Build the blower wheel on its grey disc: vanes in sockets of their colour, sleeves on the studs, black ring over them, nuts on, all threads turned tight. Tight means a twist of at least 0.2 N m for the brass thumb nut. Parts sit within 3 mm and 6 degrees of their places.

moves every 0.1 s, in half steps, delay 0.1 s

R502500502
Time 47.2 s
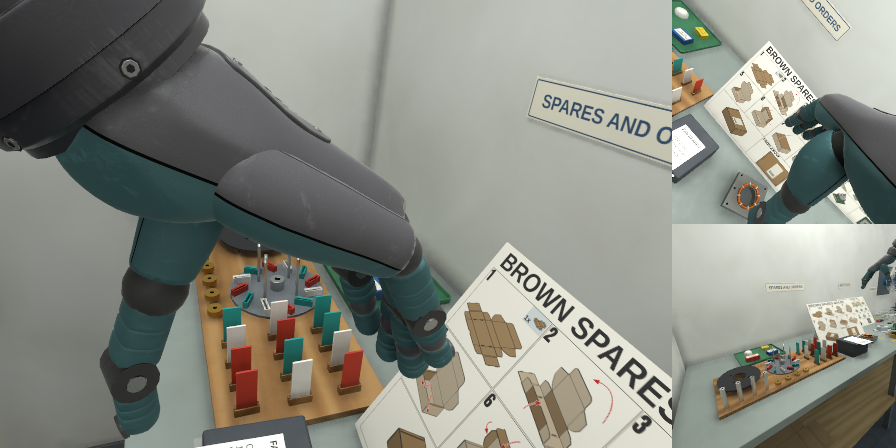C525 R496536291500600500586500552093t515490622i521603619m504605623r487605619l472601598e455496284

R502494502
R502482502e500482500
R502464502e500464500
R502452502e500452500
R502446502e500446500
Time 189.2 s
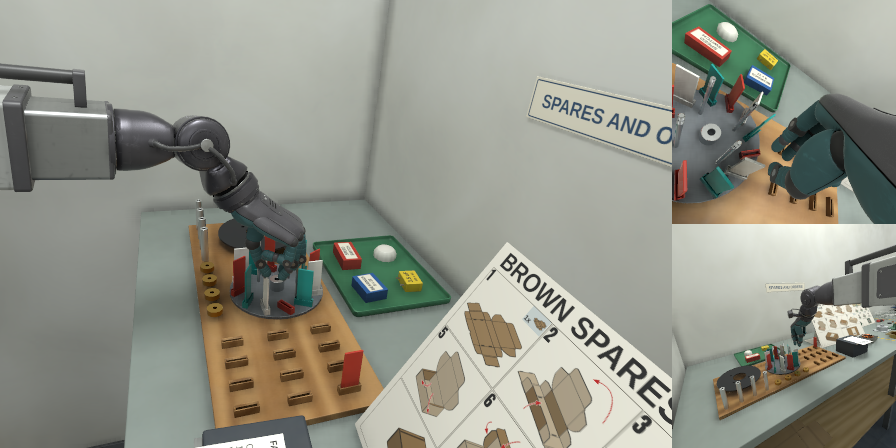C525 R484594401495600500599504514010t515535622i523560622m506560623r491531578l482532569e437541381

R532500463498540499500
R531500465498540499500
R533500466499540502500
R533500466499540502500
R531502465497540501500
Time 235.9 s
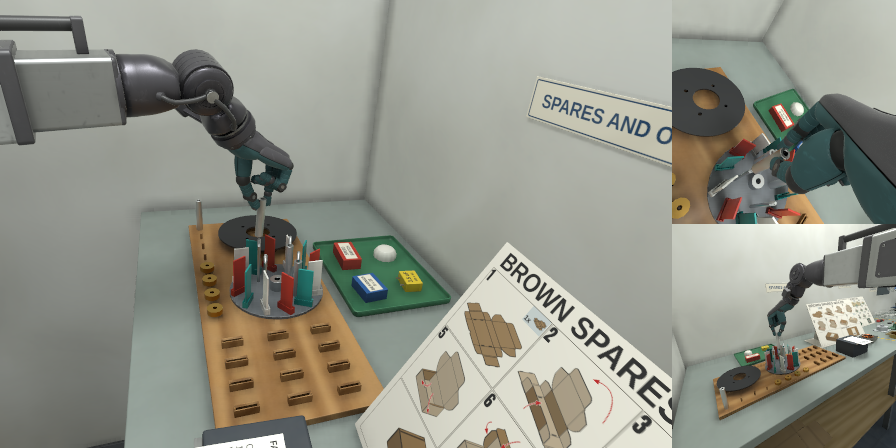C525 R473577425497600501570502571000t515541621i516564622m507533571r492528564l483531557e437527389

R502512501
R500510500
R501508498
Rt502511496i501489498m500500499
R503502499
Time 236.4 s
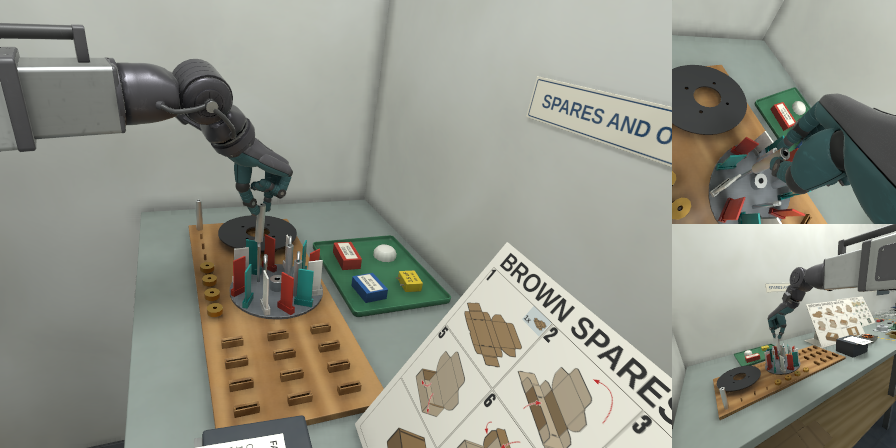C525 R473580425497600501570501571000t515541621i516564622m507533571r492528564l483531557e436529389

hold
hold
R502512501
R502528501
R503542499
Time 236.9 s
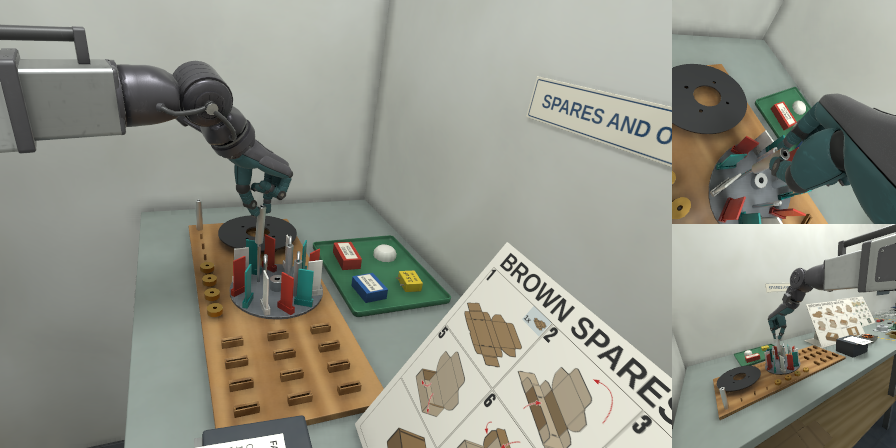C525 R473581425497600501570501571000t516541622i515564623m507533570r492528564l483531557e436530389

R501550498
R503554499
R503554499
R504548500
R504542500
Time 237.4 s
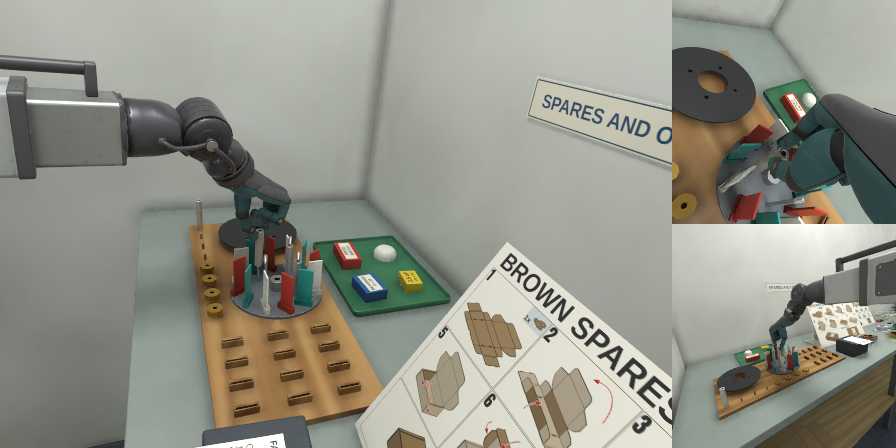C525 R473593425497600501570501571000t517541622i516564622m507533570r492528564l483531557e436540389

R504532500
R504522500t499512495
R504512500
hold
R503502499
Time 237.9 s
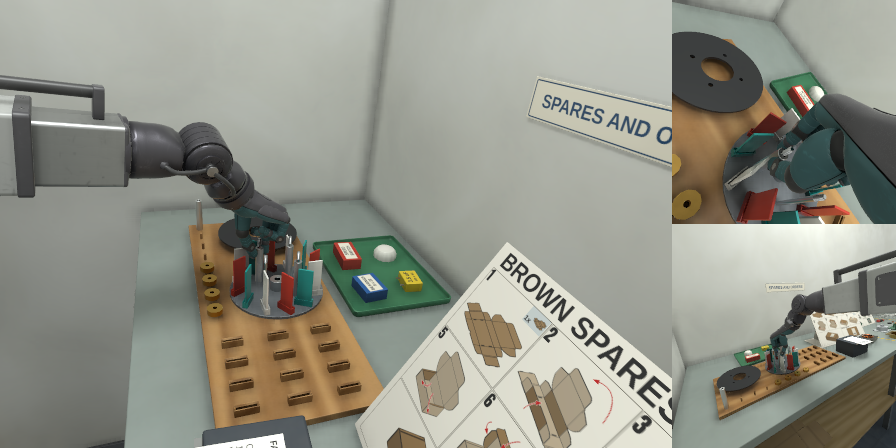C525 R473600425497600501570501571000t517540622i516563622m507533570r492528564l483531557e437546389

hold
Rt498509496i501493498
Rt499503499i500497500r500500499
Rt500499500i500501500r500501500l499500500
Rr499500500l500500499
Rt500499500i500501500r500499500l501500500
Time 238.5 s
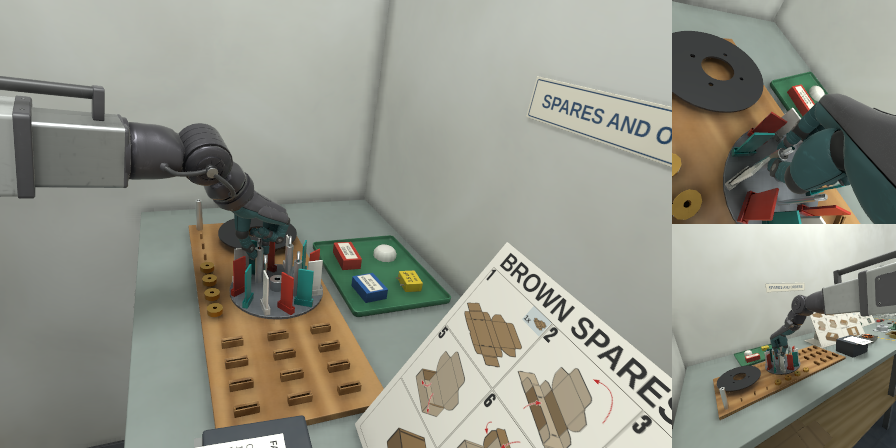C525 R473601425497600501570501571000t517539622i515564622m507533570r492529564l483531557e436547389

Rr500499500l501500500
Rt500497500i499503501
Rt499491499i499506500m500500504r500500503l500500502
Rt499490499i500505500m500501506r500501506l500500509
Rt498493500i500502500m500502511r500501506l500500507
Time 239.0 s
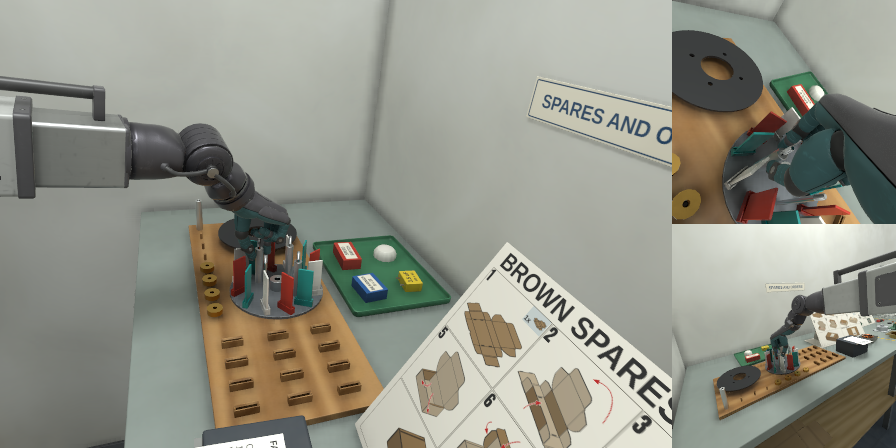C525 R473601425497600501570501571000t517535622i515568623m507533571r492528565l483531556e437547389

Ri500499500m500501505r499503507l499501509
Ri500498500m500500507r499502505
Ri500497500m499501506r499502505l500501506
hold
Rr500500502l500501502
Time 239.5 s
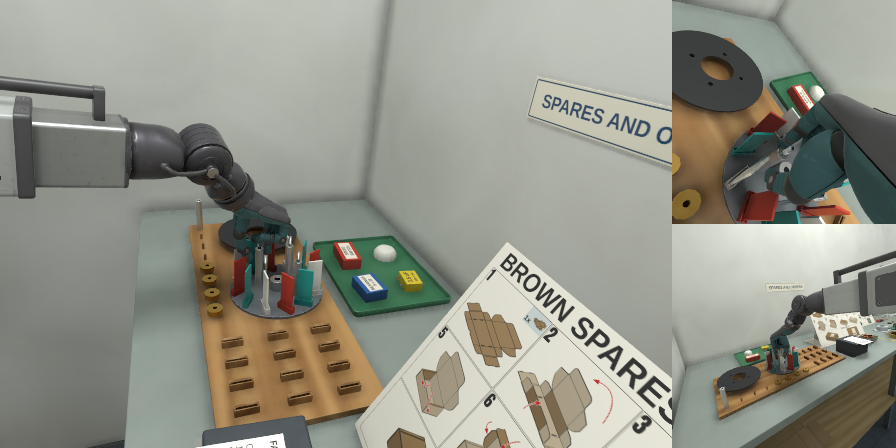C525 R473601425497600501570501571008t515528622i515568623m507534583r491531576l482531568e437547389

R502496501m500502502r500500501l500501502
R500480500500502500500
R496462505500506500500m500501501
R478454528500514500500
R457456554498524499500
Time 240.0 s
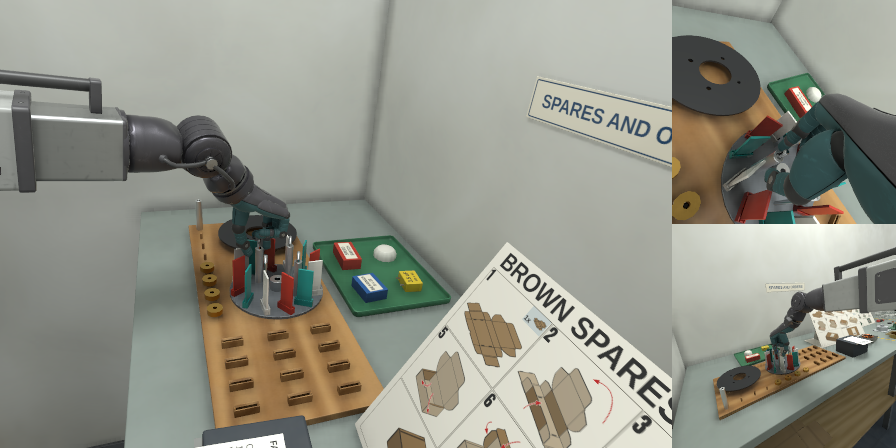C525 R472597426497600501571501570009t515528622i515567623m506536587r491531579l482532570e436543390

R438468575497532501500
R432480585497536501500
R431490587499536502500
R429496586499538502500
R429500588499538502500
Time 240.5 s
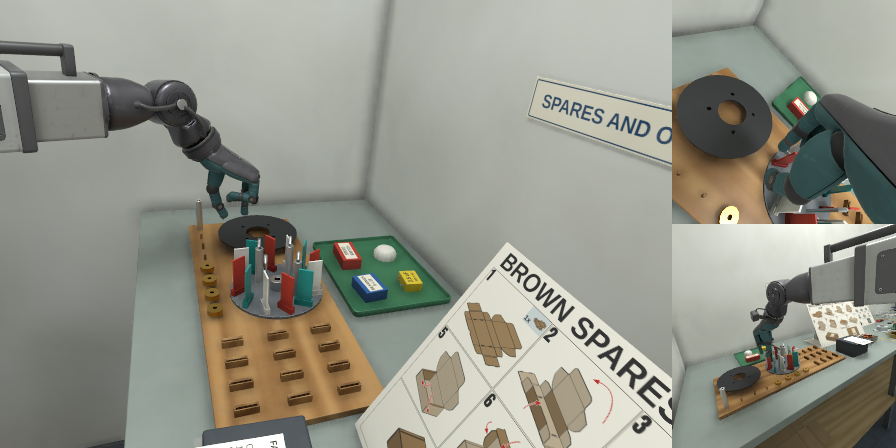C525 R457589444497600500588503548009t515528622i515567623m506536587r491531579l482532570e419537410

R429502588499538502500
R432506585499536502500
R437510578499534502500
R448516567499528502500
R457520554499522502500
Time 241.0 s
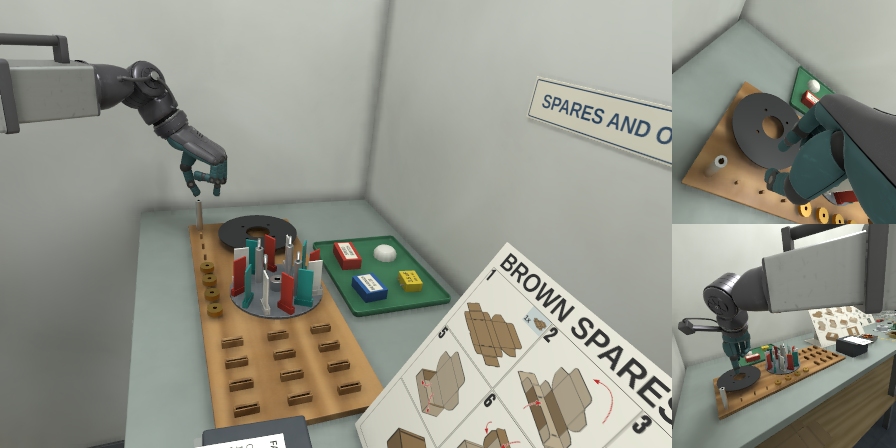C525 R438590466497600499599503516009t515528622i515567623m506536587r491531579l482532570e401538436

R473524535499514502500
R486524518500510500500
R496516505
R500506500
hold
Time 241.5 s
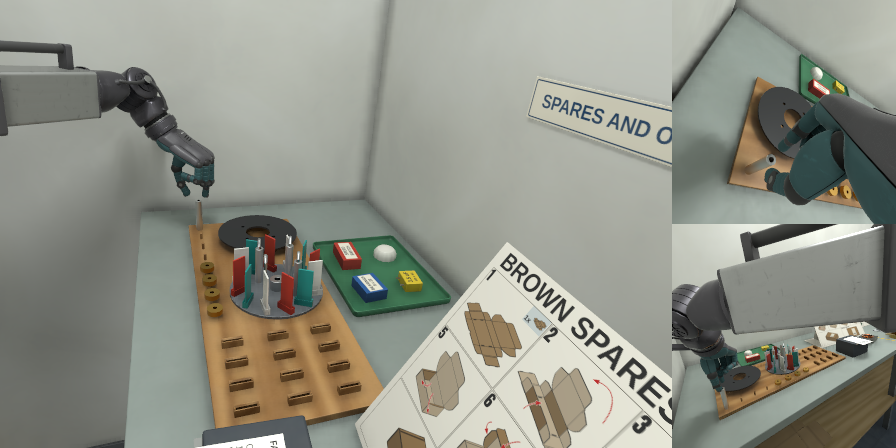C525 R431596475497600499600503503009t515528622i515567623m506536587r491531579l482532570e395542448

hold
hold
hold
R504500500
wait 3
R504512500
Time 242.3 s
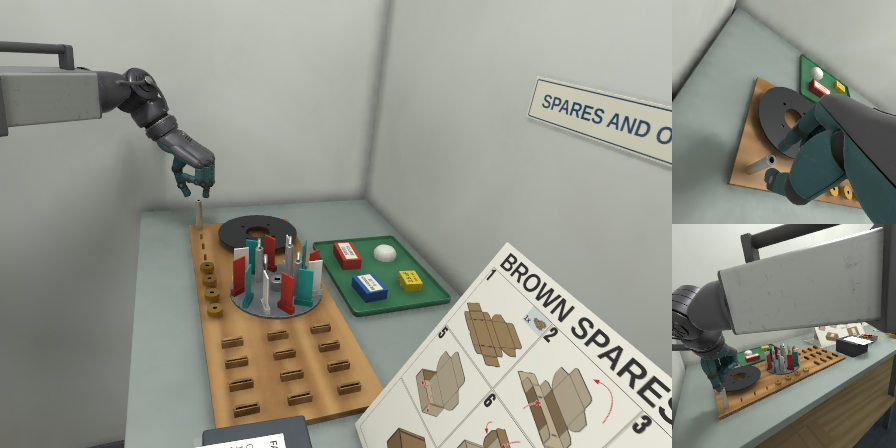C525 R432596475497600499600503504009t515528622i515567623m506536587r491531579l482532570e396542448

R506526502
R504530501
R502524501499500502500
R503514499
hold
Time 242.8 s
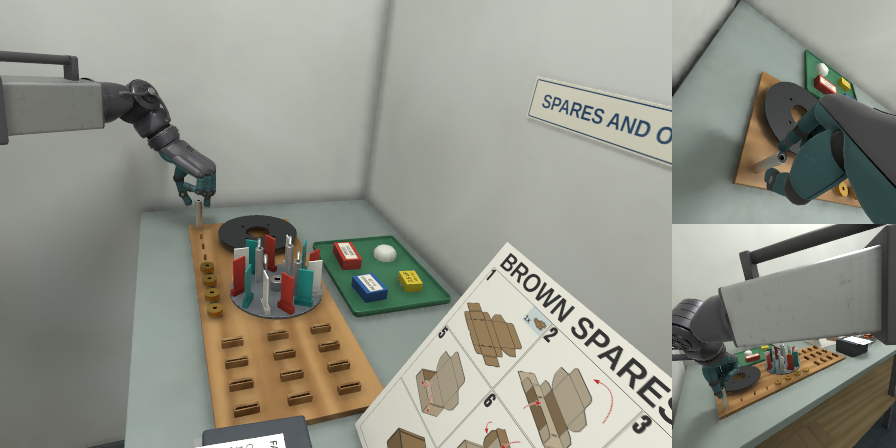C525 R432602475496600499600504504009t515528622i515567623m506536587r491531579l482532570e396546448

hold
Rt500503500i500498500
Rt500506499i501494499
hold
Rt500505500
Rt500504500i500502500
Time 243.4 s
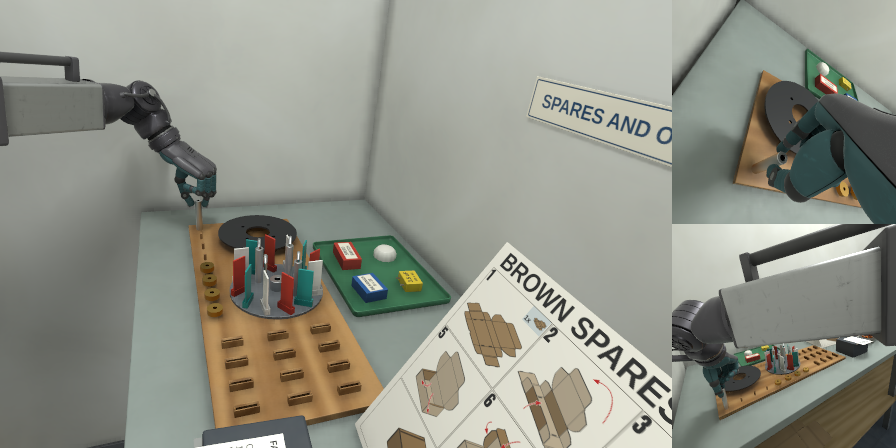C525 R432602475496600499600504504001t515533622i516561622m506536587r491531579l482532570e396547448

Rt500504500
Rt500504500
Rt500504500i499503501
Rt500504500i499506501
Rt500502499i500503500r500500499
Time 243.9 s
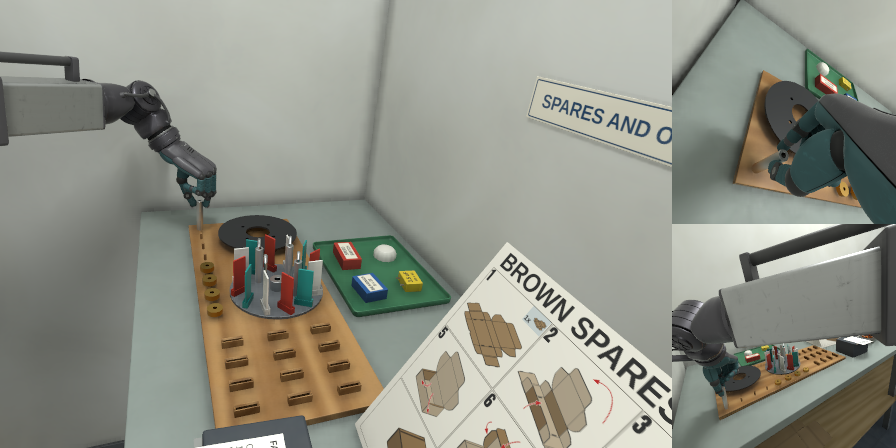C525 R432602475496600499600504504000t515537622i516565622m506536587r491531579l482532570e396547448

Rt501509497i501493499m500499497r500499497l501500498
Rt501513494i502486497m500498496r500499496l502499496
Rt499498500i499503500m500500501r500500499l500500501
Rt500503499i500499500m500500501l500500501
Rt501508497i501494499m501499497r500499497l501500499
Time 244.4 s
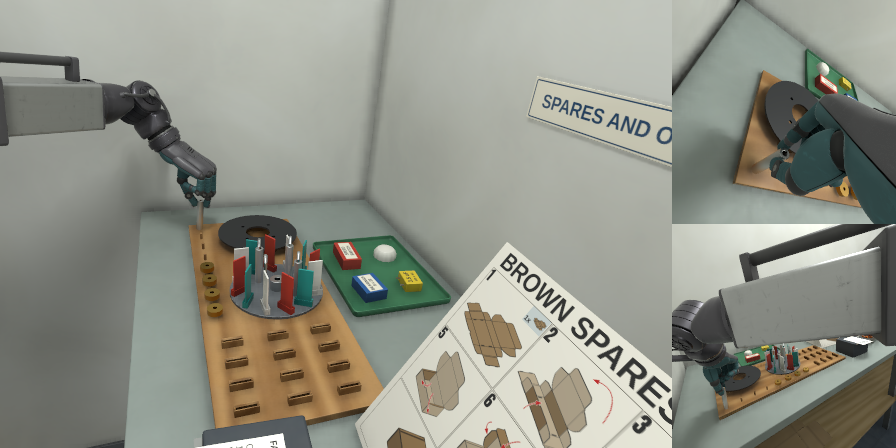C525 R432602475496600499600504504000t516541621i516565622m506536585r491531576l482531568e396547448

Rt501512496i502489498l502499496
Rm500498496r500499496
Rt501511496i501490498m500498496r500499496l502500496
Rt501511495m500498496r500499496l501500496
Rm500498496r500499496l501499496
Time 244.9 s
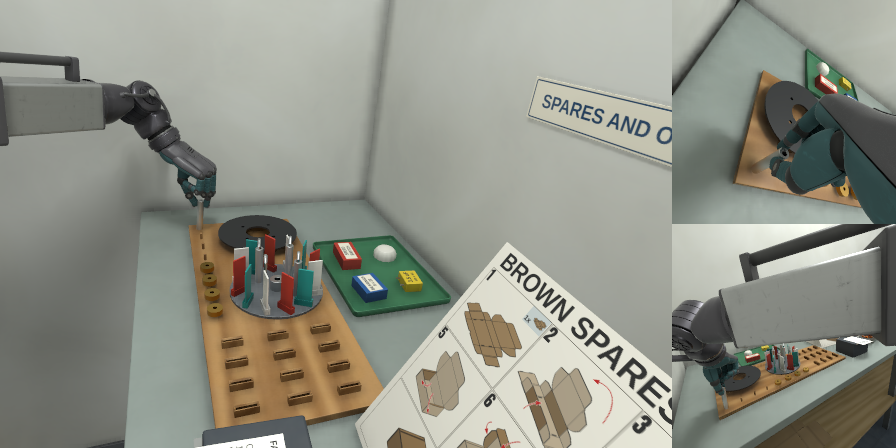C525 R432602475496600499600504504000t516541621i516565623m506535583r492530573l483531564e396547448

Rm500499496r500499496l500499496
R503496499i502489498m500499496r500499496
R503480499m500499496r500499496
R504460495500502500500m500499496r500500496l501501499
R512440485500506500500t501512495i501488497m501499496l501501499
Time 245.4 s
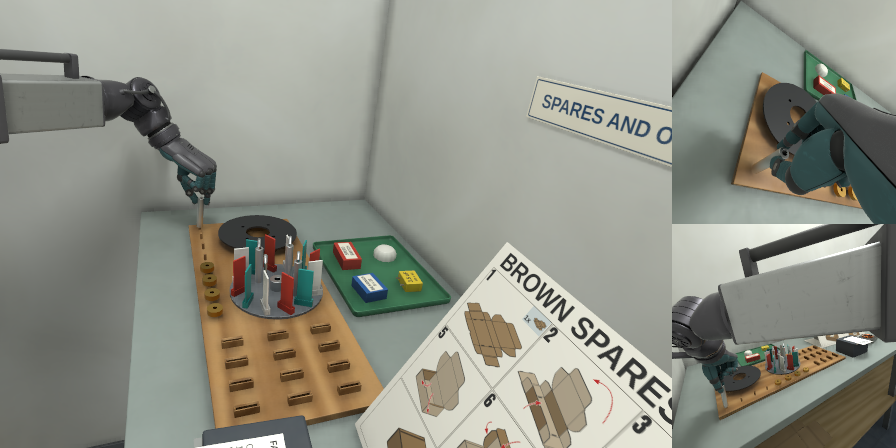C525 R432599475496600499600504504000t516542621i516565623m506534578r492528567l483530558e396546448

R522428472499512502500m501499496r500500497
R537428450499514502500m500499496r500500497
R550440434500516500500t501512496m500499496
R559454422500516500500m500499496
R562464419499518502500
